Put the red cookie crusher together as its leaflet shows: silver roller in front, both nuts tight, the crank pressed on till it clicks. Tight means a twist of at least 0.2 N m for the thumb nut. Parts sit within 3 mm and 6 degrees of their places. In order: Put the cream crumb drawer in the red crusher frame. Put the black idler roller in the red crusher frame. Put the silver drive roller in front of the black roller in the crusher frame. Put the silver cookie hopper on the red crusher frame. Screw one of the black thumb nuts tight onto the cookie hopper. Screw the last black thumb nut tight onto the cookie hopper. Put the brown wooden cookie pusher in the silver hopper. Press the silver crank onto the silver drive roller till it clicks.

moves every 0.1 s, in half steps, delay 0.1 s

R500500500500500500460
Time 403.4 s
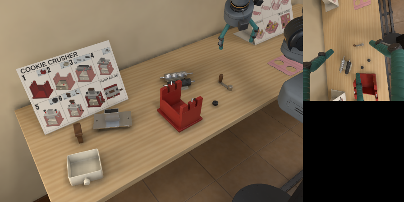C542 R584633502517588543593501462128e620536461

R498494498500504502460
R495484495503510508460
R488480486506518513460
R480484473508524515460
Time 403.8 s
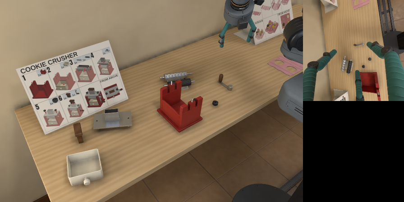C542 R583631501516588544590505457108e621536461

R472494464509528517460
R466502463507528519460
R466508463507530521460
R468510463507530521460
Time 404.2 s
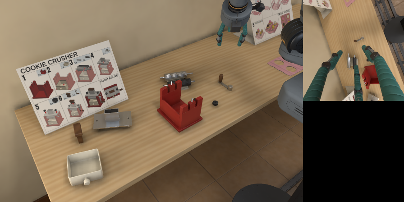C542 R577630494513588546578519441071e619536457

R470512462507528521466
R467514461505528521500
R467516461505528521500
R470516462505528521500
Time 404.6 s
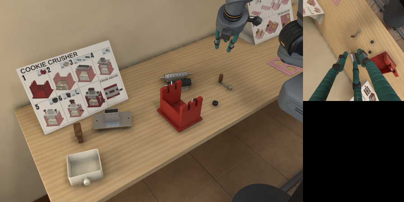C542 R570633486510587549559534427035e613536453

R470516464505528521500
R470516464506530523500
R470518462506530523500
R468518463504528524500
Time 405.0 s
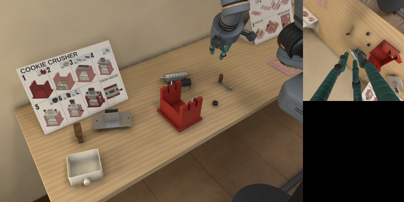C542 R564636478507585551535546419033e606537448

R468518463504528524500
R470518464504528524500
R470518464504528524500
R470518462504528524500
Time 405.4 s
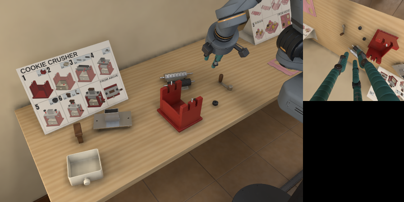C542 R557640470504584553509553416033e598539442

R470516462504526524500
R468516465504526524500
R473514468501524522500
R477512471501520518500
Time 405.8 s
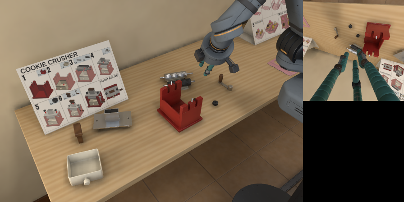C542 R550644463501583556483555418033e591541435

R482508478500516514500
R488504486502510510500
R495502493501504506500
hold
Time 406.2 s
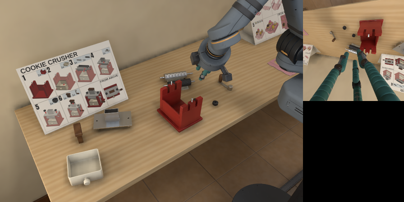C542 R547645458499582557469554421033e588543431

hold
hold
hold
B500503500
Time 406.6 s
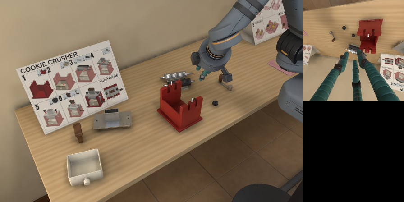C542 R547646458498582557469553421033e588543431

B500511500
B500523500
R493502497 B500534500
B500544500
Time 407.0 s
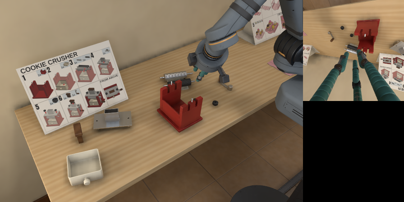C542 R543645455498583556469553421033e584543429

B500553500
B499560499
B499564499
B500566500
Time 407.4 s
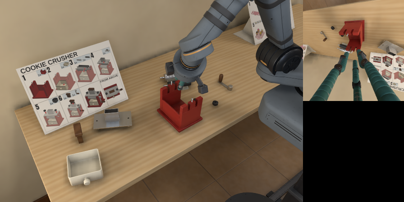C542 R523646442498582557469553421033e566543417

B500567500
B500565500
B500562499
B499557499
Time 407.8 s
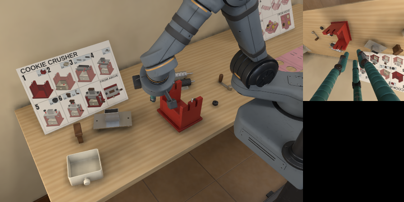C542 R498646426498582557469553421033e542543401

B499549500
B500540500
B500531500
B500520500
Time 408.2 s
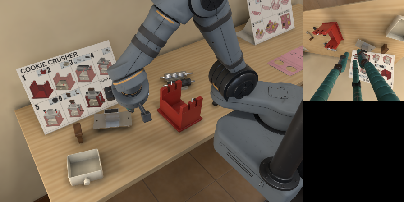C542 R482646414499582557469554422033e524543388

B500509500
hold
hold
hold
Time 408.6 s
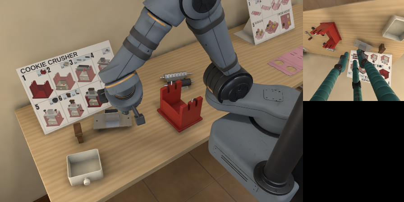C542 R479646413499582557469554421033e520543385

hold
hold
hold
hold
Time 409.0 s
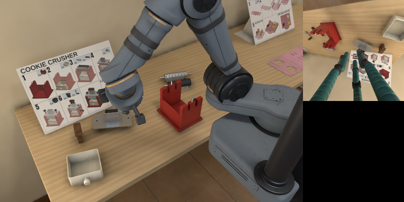C542 R479646413498582557469553421033e520543386

hold
R500506500
R500518500e500516500
R500530500e502532500
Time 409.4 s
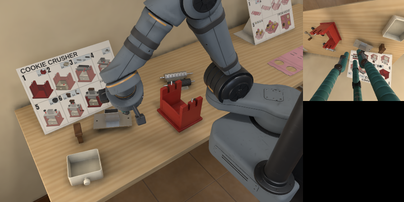C542 R479646413498582557469553421033e520543386

R500540500e502542500
R498548500e496546499
R500552500e494546499
R500548500e496544501
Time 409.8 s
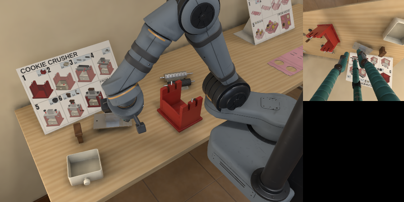C542 R479656413498582557469553421033e519551385

R500542500e500540500
R500540500e500540500
R500538500e502540500
R500542500e500542500
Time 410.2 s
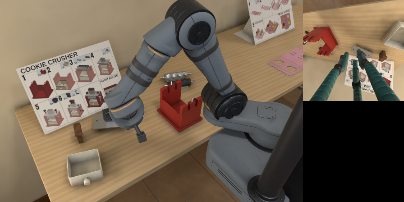C542 R479665413498582557469553421033e519561385

R500544500e500544500
R500542500e502542502
R500540500e502542502
R500542500e500542500
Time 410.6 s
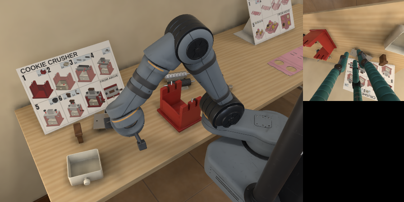C542 R479674413498582557469553421033e519570385

R500542500e500542500
R500540500e500540500
R500534500e504538501
R500524500e509532503
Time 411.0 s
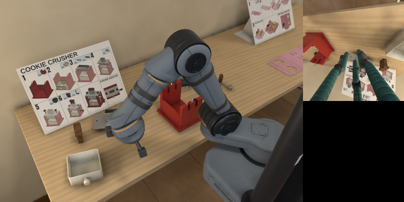C542 R479683413498582557469554421033e519579385

Re506518501
hold
hold
hold
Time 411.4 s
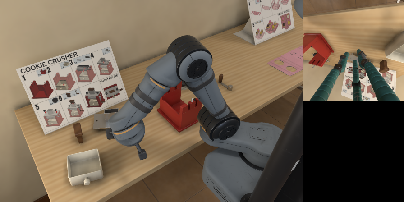C542 R479685413498582557469553421033e520583386

hold
R494504491501506506500
R487506480502512510500
R477506469501518516500
R472506464501524522500
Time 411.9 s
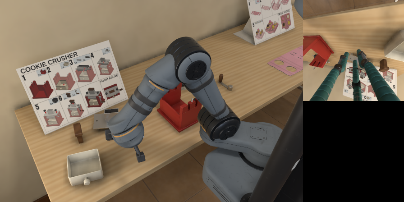C542 R478686411498582557463553423033e518584384

R469506460502526524500
R471506458502528524500
R471506456500528526500
R471504458500526526500
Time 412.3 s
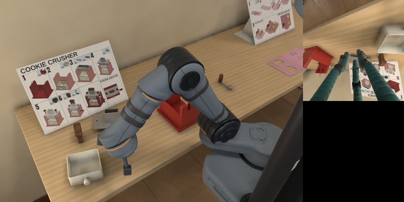C542 R472687402495581559441546433033e514587377

R471504458500524526500
R469506458500524526500
R469506458500526526500
R471506458500526526500
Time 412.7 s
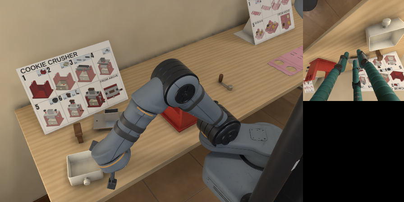C542 R465688393491579561422532447033e510590370

R471506460500526524500
R469506460500524526500
R469506460498524527500
R471506458498524527500
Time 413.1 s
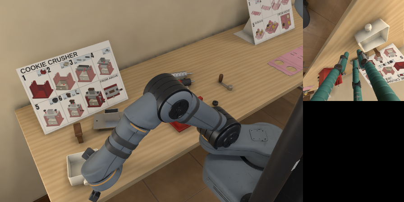C542 R459689385489577563408516464033e506595362

R469506460498524527500
R467508461498524527500
R468510463498524527500
R468514463498524529500
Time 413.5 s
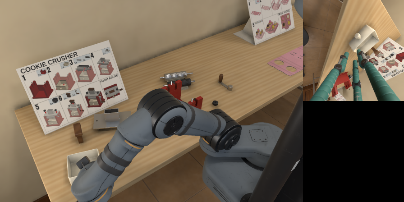C542 R452691376486575564402497482033e503601355

R466516465496522529500
R467518469496522527500
R471520482497520523500
R477522494497514519500
